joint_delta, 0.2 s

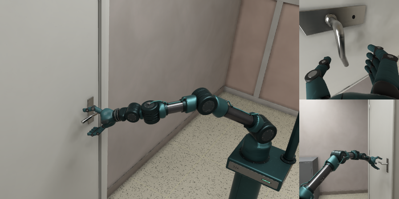R joints 38 54 50 30 12 -163, 654 -700 1071, 31 -86 -41, 2 44 -90, 97, tips 0 -60 144, 35 55 147, 12 55 147, -12 55 147, -35 55 147. Camera 1794 337 2134, -73 -45 -51, -55 83 7

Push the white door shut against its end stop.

R463439593530479526518t500491500i500511500m500511500r500511500l500511500
